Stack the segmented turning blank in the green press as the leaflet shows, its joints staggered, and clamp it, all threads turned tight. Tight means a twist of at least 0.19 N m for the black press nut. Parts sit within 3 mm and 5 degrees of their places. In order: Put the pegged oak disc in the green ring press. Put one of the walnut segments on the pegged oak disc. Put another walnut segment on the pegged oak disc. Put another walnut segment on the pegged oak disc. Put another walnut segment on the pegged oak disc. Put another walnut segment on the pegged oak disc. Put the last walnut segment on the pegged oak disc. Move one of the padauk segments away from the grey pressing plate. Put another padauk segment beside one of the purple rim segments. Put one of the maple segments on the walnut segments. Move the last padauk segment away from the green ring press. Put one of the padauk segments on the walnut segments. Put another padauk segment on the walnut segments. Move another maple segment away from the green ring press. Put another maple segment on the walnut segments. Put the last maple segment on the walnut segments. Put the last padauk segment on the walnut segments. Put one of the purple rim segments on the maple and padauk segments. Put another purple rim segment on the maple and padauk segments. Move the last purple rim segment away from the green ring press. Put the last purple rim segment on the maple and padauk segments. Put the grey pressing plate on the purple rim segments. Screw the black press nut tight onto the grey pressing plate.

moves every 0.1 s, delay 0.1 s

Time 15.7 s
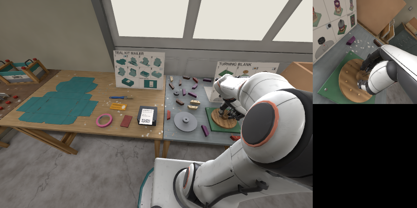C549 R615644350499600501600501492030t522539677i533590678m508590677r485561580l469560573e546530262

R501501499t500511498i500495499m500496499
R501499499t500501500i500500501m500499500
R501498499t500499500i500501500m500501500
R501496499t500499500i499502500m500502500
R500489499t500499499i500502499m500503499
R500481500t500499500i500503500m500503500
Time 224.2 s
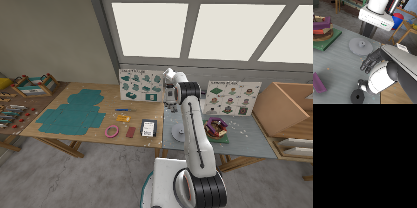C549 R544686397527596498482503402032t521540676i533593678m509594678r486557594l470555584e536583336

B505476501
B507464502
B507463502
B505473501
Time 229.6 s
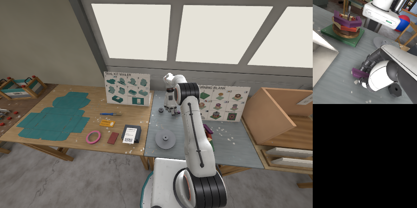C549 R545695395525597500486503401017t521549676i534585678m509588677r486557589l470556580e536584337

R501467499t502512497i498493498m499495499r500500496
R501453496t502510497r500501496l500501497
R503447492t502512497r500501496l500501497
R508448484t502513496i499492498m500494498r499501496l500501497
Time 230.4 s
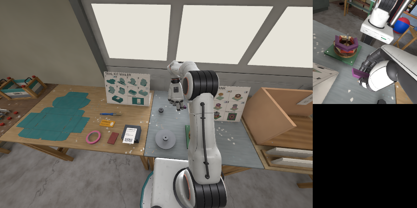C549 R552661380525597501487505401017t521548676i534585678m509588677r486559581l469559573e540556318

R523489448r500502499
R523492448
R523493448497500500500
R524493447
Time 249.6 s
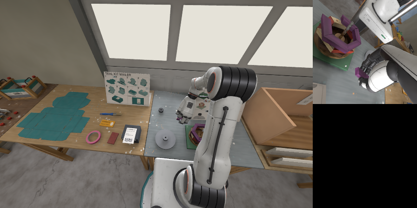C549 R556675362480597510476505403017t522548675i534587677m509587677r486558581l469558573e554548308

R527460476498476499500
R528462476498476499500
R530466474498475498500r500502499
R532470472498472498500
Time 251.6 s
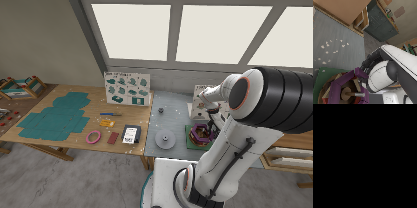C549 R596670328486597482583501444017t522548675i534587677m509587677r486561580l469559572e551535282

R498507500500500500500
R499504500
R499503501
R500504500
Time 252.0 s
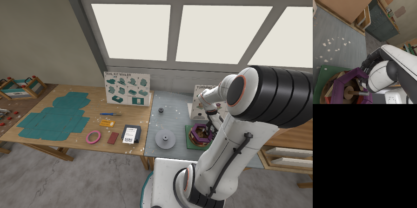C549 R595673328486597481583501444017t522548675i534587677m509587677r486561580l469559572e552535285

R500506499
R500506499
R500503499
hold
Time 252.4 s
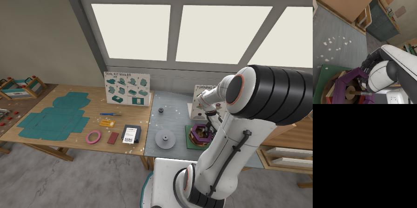C549 R595675328486597481583501444018t522547676i533587678m509587677r486561580l469559572e552536286

hold
Rt501506499i499498500m500497499
R500500499t501500500i500500501m500499500
Rt500499500i500501500m500501500
R501499499t500499500i500501499m500502500
R501497499t500498500i500502500m500503500
R501494499t500498500i500503500m500503500
R501490499t500497500
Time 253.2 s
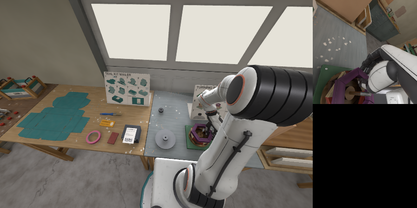C549 R595674328486597482583501444024t522544676i534590678m509590677r486561580l469559572e552535285

R501485499
R500477499m500502500r500499502l500499502
R499469499t500498500i500501500r500496505l500498505
R496464499t500497500i500502500m500502500r500497509l501497505
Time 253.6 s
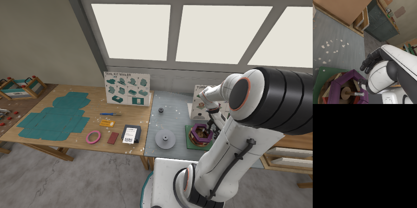C549 R596664328486597482583501444028t522542676i534591677m509592677r486559582l469558574e550533278

R491467499500501500500i500502501m500501501r500500506l501499505
R480480500501503500500t500498501r500500504l501499503
R470495500502505499500r500500503l501500502
R460507500502507498500r500500503l500500502
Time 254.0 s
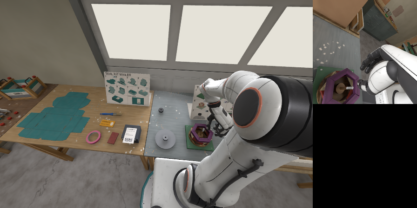C549 R588655328487598485580501441033t521539677i534593678m509593678r486558589l469556580e546531271

R456514500502507498500r500500503l500500502
R452518501502507498500r500500503l500500502
R450518501503508498500r500499502l501500502
R448518500503508499500l501500503
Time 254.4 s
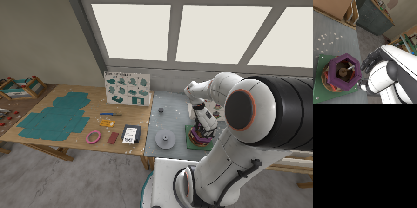C549 R568662329491599490574499432033t521539677i534593678m509593678r486558593l469556582e543532274

R449518500503508499500
R450519500503508499500
R448519501503508499500
R449518501503508499500
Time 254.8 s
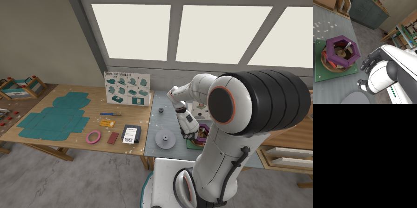C549 R546670330496600495565499424032t521539677i534593678m509593678r486557594l470556584e538534281

R449518501503508499500
R449519500503508499500
R452519501502508499500
R463518500502506499500
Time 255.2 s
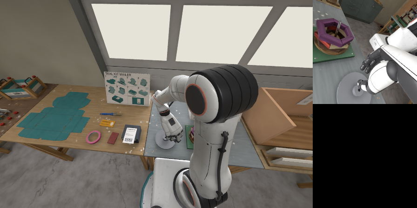C549 R524678330501600499555499417032t521539677i534593678m509593678r486557594l470556584e529538291

R477516500501504501500
R489510499501502502500
hold
hold
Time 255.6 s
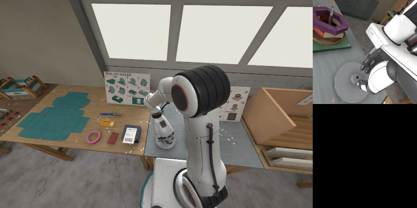C549 R518683330502600501553500415032t521539677i534593678m509593678r486557594l470556584e525541294

hold
R503504502499500502500t500499500i500502500m500502500
R504508504t500493500i500508500m500508500
R503509504t500489500i500511500m500512500
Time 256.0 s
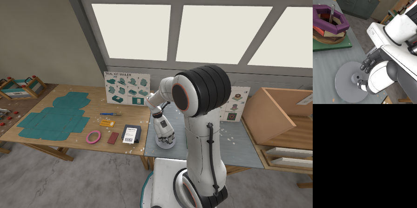C549 R519684331500600500553500415038t521537677i534596678m509596678r486557594l470556584e525541296

R502508501i500509500
R501510499
R501513499
R501512499
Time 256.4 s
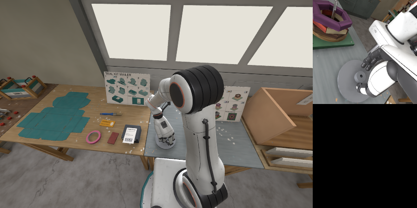C549 R519689332500600500552500415055t521528677i534605678m509605678r486557594l470556584e524544299

R501509500
R501505499
hold
hold
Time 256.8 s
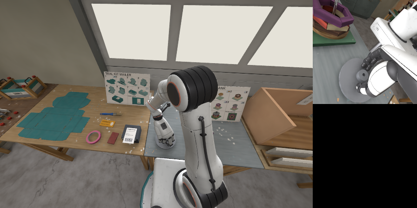C549 R519692332500600500553500415056t521528677i534605678m509606678r486557594l470556584e523545301

Rt500505500i500496500m500496500
Rt500510500i500491500m500491500
Rt500514500i500487500m500487500
Rt500503500i500496500m500496500
Rt501510497i499495498m499495498r500500498l500500499
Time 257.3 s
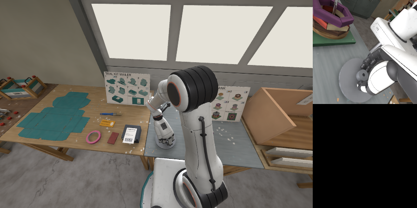C549 R519692332499600500553500415034t521539677i534594678m509594678r486557594l470556584e523545301

Rt502518494i499492497m499493496r500500496l501500496
R501497499t502525493i499489497m499489496r500500496
R502483499i499489497r500500496l501501496
R505467499i498488497m500489496r500500496l501501496
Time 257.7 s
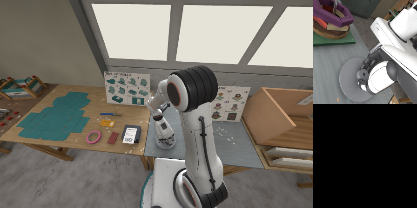C549 R519691332500600500552500415029t522543676i534593677m508594677r486557590l470556581e524543299

R513456498500499501500i498487497m500488496r500501496
R521452497500498500500r500501496l500501497
R530454495500497499500r500501496l500501497
R536460495500497499500
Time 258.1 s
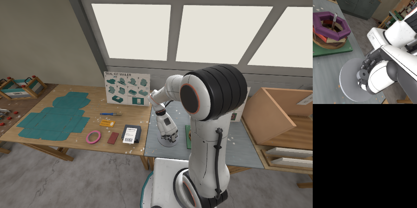C549 R525672331498600500554501416029t522542676i534593678m509593677r486558584l470558576e533535284

R543466495500496499500t502523493r499501497l500501497
R547471494499495498500
R549474494499495498500r499502498l500501498
R546476495500496498500
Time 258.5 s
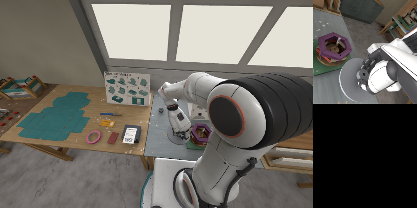C549 R544658329498600500560502420029t522542676i534593678m509593677r486558581l469559573e540531270

R538480495500497498500
R528485496500497497500r500502499
R515493498
hold
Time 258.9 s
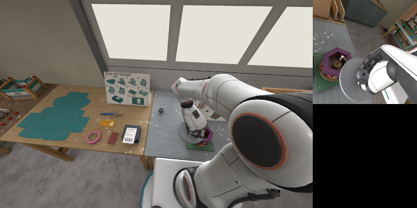C549 R558651327498600501564502423029t522542676i534593678m509593677r486561580l469559572e542530262

hold
hold
R516500505
R531501511500500499500
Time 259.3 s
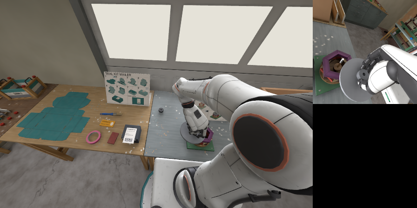C549 R559651328500600500564500423029t522542676i534593678m509593677r486561580l469559572e543530264

R538501513
R538501513500500499500
R536501512500500498500
R534502511
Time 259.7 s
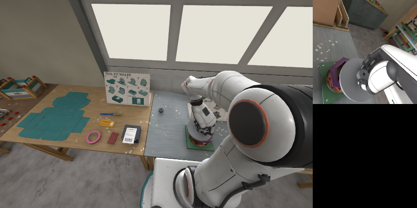C549 R575652333500600500564500423029t522542676i534593678m509593677r486561580l469559572e544531270

R521503507500500498500
R508504502
R501504500
R500504499
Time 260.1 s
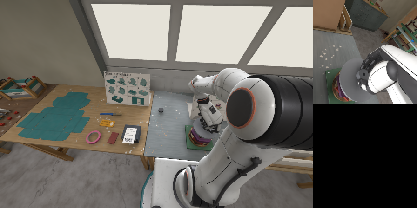C549 R583654336501600499564499423029t522542676i534593678m509593677r486561580l469559572e545532274

R500504499
R500504499
R500502500
R500500500
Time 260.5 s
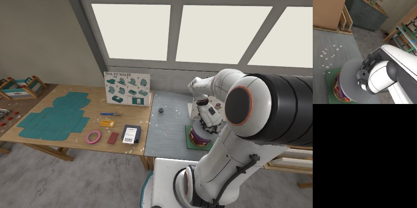C549 R582656336502600499564498423029t522542676i534593678m509593677r486561580l469559572e545532275

hold
hold
R500508499t501522493
R500517499
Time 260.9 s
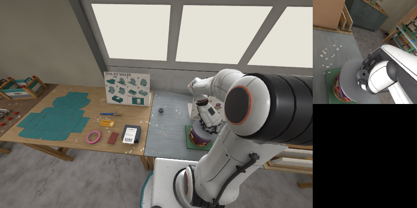C549 R582658336502600500564499423029t521542676i534593678m509593677r486561580l469559572e545532276

R501519500
R501513500
R500507499
hold
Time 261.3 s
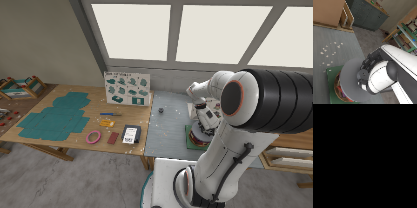C549 R582664336502600499564498423029t521542676i534592678m509593677r486561580l469559572e546534280

hold
hold
R501501500
R501503500
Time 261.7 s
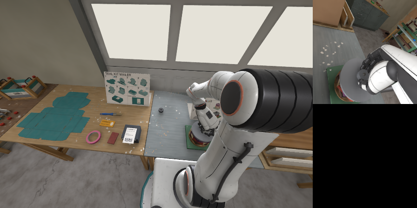C549 R582665336502600500564499423029t521542676i534592678m509593677r486561580l469559572e546534280

R501504500
R500503500
R500502500501500499500
hold
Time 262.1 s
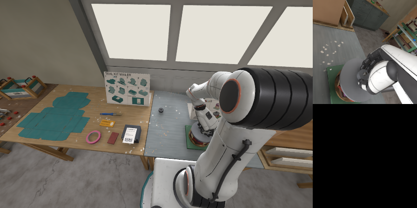C549 R582667336502600500564498423029t520542676i534592678m509594677r486561580l469559572e546534282

hold
R501500500
R501501500t503522494
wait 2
Rt502511497i499494498m500494498
R501499500t500501500i500500501m500499500
R501498500t500499500i500501500m500501500
R500496500t500499500i500501500m500502500
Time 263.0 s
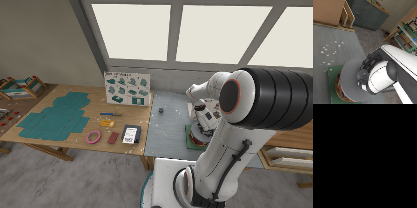C549 R583667336502600500564499423032t520541676i534593678m509594678r486561580l469559572e546534281

R500489500t500499499i500502499
R499483500t500498500i500503500m500502500
R495478503500498500500t501491500i500509500m500509500r500497504l501498504
R490477508499494500500t501488501i500510500m500510500r500495505l500498505
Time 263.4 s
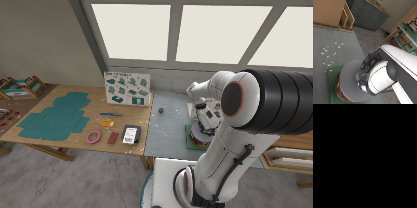C549 R582661336503600500564499423037t520539676i534596678m509597678r486561580l469559572e545533277

R482485516499490500500r500500507l501497505
R475496523500487501500m500502500r500499505l501499506
R470505527500484501500t500498500i500501500l501499505
R468510529500482501500r500500503l500500505
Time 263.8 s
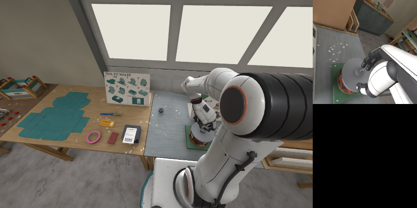C549 R573656344502600500576498435056t521528677i534605678m509606678r486558588l470556580e542533278

R466514531500481501500r500501504
R464516534501480501500r500500503
R461517535501479501500r500500503l501500501
R461517535501479501500r500499502
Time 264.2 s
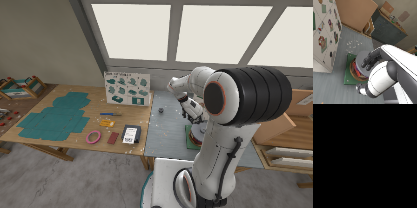C549 R558663358502600500591498459057t521527677i534606678m509606678r486558592l469556584e537536288

R462517535501478502500
R463517534501479502500
R462517535501479502500
R461517535501478501500
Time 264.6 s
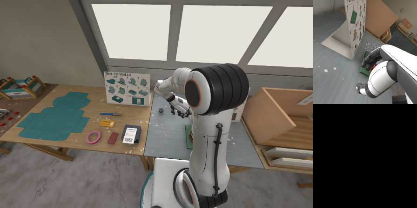C549 R541671374502600499599498490057t521527677i534606678m509606678r486557594l470556584e530541297

R461516536501478501500
R461517536501478502500
R463518535501479502500
R465518533501480502500
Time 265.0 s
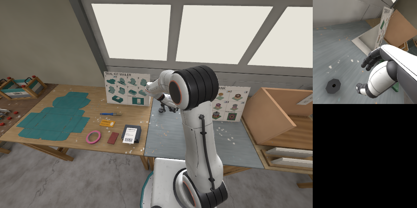C549 R524678389501600499598499522057t521527677i534606678m509606678r486557594l470556584e522548305

R471517526501484501500
R481515518501489501500
R492508508502494501500
R498502502
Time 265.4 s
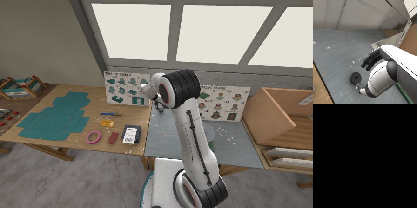C549 R513686399501600498591499541057t521527677i534606678m509606678r486557594l470556584e518554310

hold
hold
hold
hold
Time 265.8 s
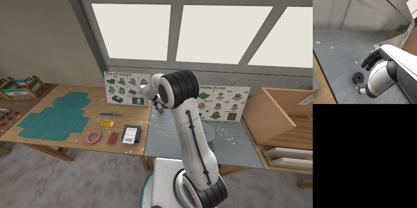C549 R513686399501600500591499542057t521527677i534606678m509606678r486557594l470556584e518553310

R502499499
R502498499
hold
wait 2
R501505497500499501500t500499500i500501500m500501500
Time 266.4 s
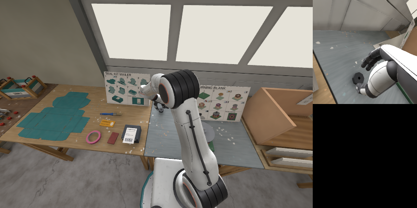C549 R513686399501600500591499542057t521527677i534606678m509606678r486557594l470556584e518553310

R501510496
R501514497
R500514499
R501512499
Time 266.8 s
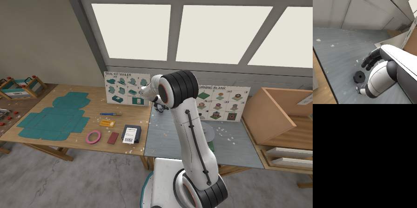C549 R513691399500600499590500543059t521526677i534607678m509607678r486557594l470556584e517555312

R501508499
R501504499
hold
R501499499
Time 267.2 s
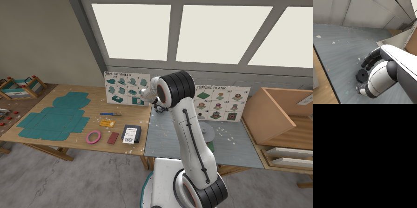C549 R513694399500600499590500543059t521526677i534607678m509607678r486557594l470556584e517556313

hold
Rt500503500i500498500m500497500
Rt500509500i500492500m500492500
Rt500512500i500489500m500488500
Rt500511500i500489500m500489500
Rt500501500i499500500m500499500
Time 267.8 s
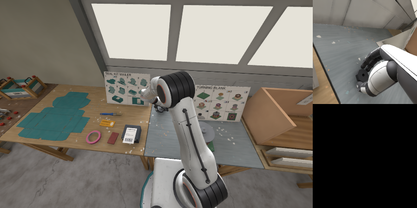C549 R513694399500600499590500543041t521535677i534598678m509597678r486557594l470556584e517556313

Rt501507498i499498499m500499498r500501497l500500498
Rt502515496i499495498m500496497r500500496l501500496
Ri499493498r500500496
R502496498t502514496i499492498m500494498r500500496l501501496
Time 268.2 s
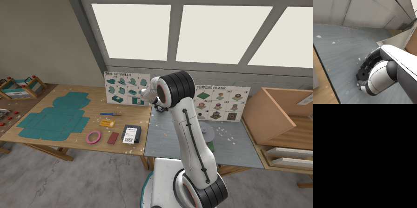C549 R513694399500600499590500543038t521538676i534598678m509597677r486557590l470556582e517557313

R507485492501503501500r500500496l501501496
R513473485501506501500t502516496i499490498m500492498r500501496
R522468476500511500500r499501496l500501497
R530471467499515500500r499501496l500501497
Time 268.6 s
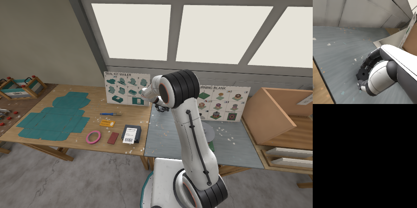C549 R516687395499600501593501537037t521538676i534598678m509596677r487557585l471557577e520550307

R535475462499517500500
R535478462499517500500r500501497l500501497
R536480462499518500500
R536480461499518499500
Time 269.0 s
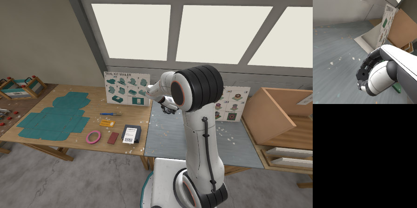C549 R531676379499600501599501513037t521538676i534598678m509596677r486558581l469559573e528541296

R537479460499519499500t501516497r499502499l500501499
R536480461499518499500
R537480460498519500500
R537480460498519500500
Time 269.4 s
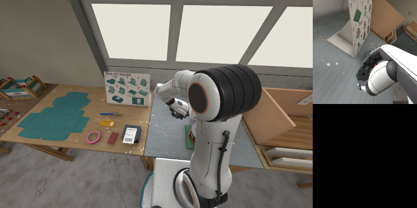C549 R546668363499600502599501486037t521538676i534597678m509596677r486560580l469560572e536535284

R537479460498519499500
R536480461499518499500
R535480462499518499500
R534481462498518499500
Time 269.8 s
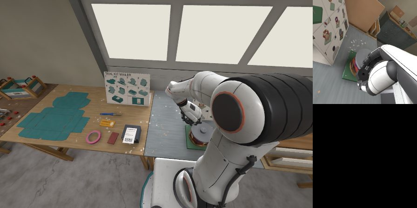C549 R562659346498600502591502460037t520538676i534597678m509596677r485560580l469560572e541531270

R528485469498515499500
R520489478498510499500
R511494489499505499500
R504498496
